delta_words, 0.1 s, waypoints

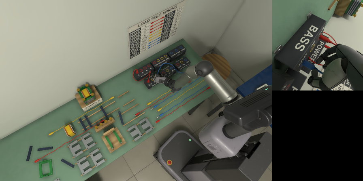R 171 1262 672, -11 48 87, -99 1 -13, 7, tips 12 24 90, 15 52 91, 6 37 55, -8 36 49. Base. Camera 1329, 1 92 40, 100 -1 0

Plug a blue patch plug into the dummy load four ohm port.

R right 11 up 87 near 9 tipaway 0 open 3t502499500i500504500m500500506r500499505 B500500500
